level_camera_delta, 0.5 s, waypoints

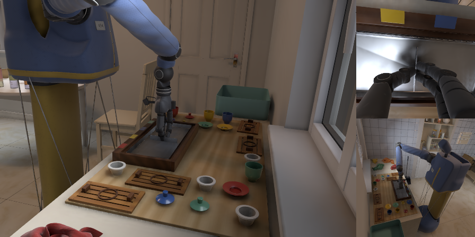R -44 422 1103, 2 100 5, 24 -5 97, 0, tips 0 -10 176, 15 9 177, -15 9 178. Base. Camera 475, 1 30 95, 100 -4 0

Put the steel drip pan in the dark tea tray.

R500507500500500500500t500522488i500484492m500481490 B500500500
